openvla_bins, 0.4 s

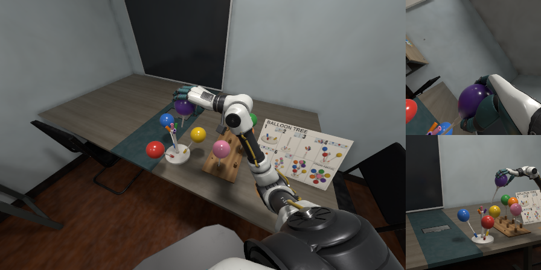R -74 -113 544, -62 13 78, -69 -57 -45, 80, tips 15 1 124, 21 95 125, 4 97 125, -13 95 122, -28 92 108. Base. Camera 750, 0 -72 -69

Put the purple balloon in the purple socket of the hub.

104 143 136 134 112 113 205 128 128 128 128 128 128 128 128 128 128 128 128 128 128 128 128 128 128
